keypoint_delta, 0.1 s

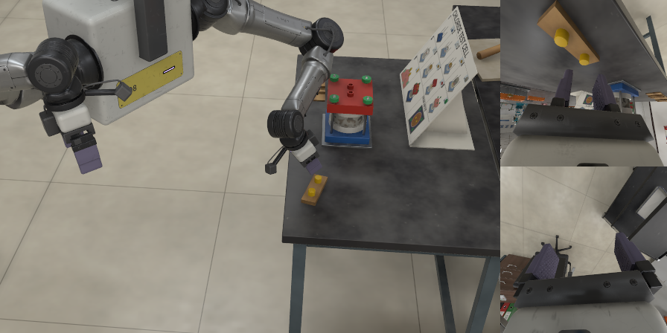R -302 778 1052, 14 99 -4, 45 -10 -89, 94. L 164 1202 1569, 43 88 20, -42 0 91, 35. Base. Camera 2088, 0 61 79, 100 0 0

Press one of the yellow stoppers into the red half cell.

L518528509501501499501501499 B500500500
